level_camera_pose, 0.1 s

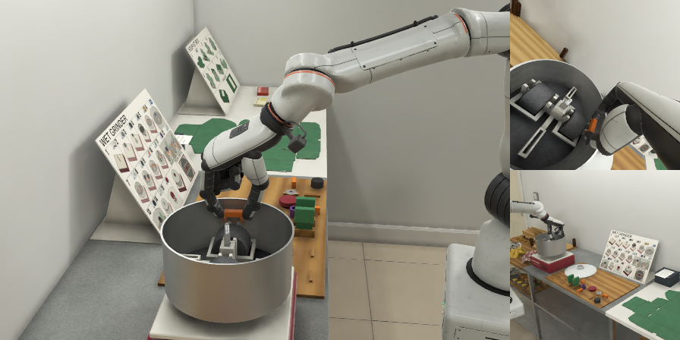R -36 532 996, 2 99 14, -100 1 9, 16, tips 21 41 176, 21 93 178, 10 64 89, -14 60 80, -31 59 72. Base. Camera 1541, 0 41 91, 100 -1 0
R491633499502599514400501509016t500500500i500500500m500500500r500500500l500500500 B500500500

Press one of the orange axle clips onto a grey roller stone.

R491635499502599514400501509001t502512497i502489497l501500500
